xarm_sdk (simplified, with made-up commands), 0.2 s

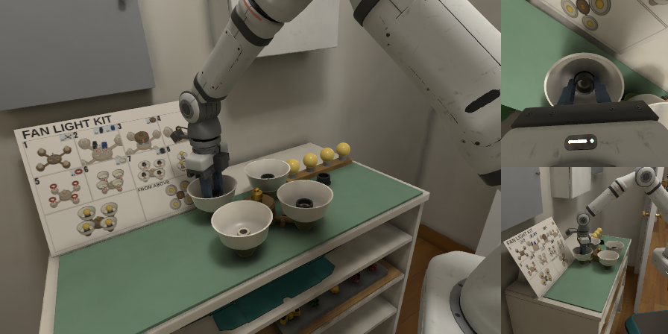R 629 -79 72, 0 0 -100, 9 -100 0, 35. Base. Camera 216 378 429, 49 -76 -43, -85 -52 -7
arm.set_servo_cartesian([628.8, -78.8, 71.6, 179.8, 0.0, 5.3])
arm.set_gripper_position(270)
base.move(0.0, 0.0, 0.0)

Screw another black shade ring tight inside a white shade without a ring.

arm.set_servo_cartesian([627.7, -79.0, 72.5, 180.2, 0.4, 5.2])
arm.set_gripper_position(0)
base.move(0.1, 0.0, 0.0)
